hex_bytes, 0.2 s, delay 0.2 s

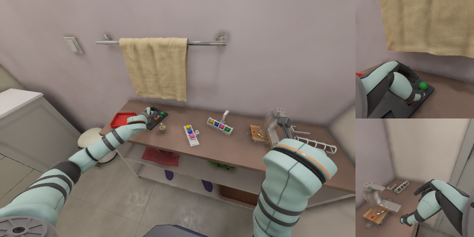R 324 334 192, 19 71 68, 96 1 -28, 40, tips 12 3 105, 13 75 105, 5 36 62. L -140 468 522, 58 66 47, 50 17 -85, 31, tips 13 -18 104, 18 -61 105, 3 -61 106. Base. Camera 521, -4 70 71, 100 6 0

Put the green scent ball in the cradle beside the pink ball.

8008008008008008008108008008008008008008008008008147818DE7EE7EE81D9D0800800800800800800800800800800800800
